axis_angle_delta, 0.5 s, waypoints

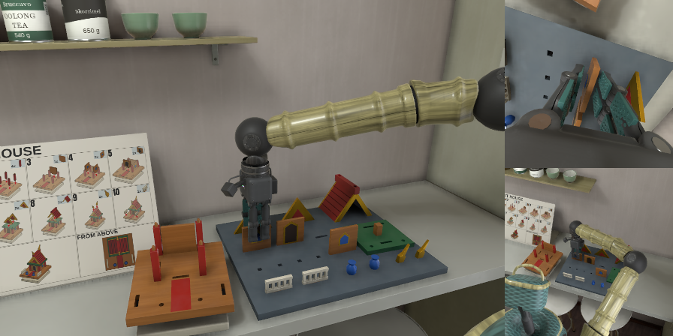R 744 88 72, 0 0 -100, 100 6 0, 27. Camera -17 289 535, 90 -23 -36, -25 -97 -2

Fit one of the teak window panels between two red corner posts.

position: 0.0 0.0 -0.2; rotation: 0.24 -0.67 0.70 0.6; gripper: 0.0
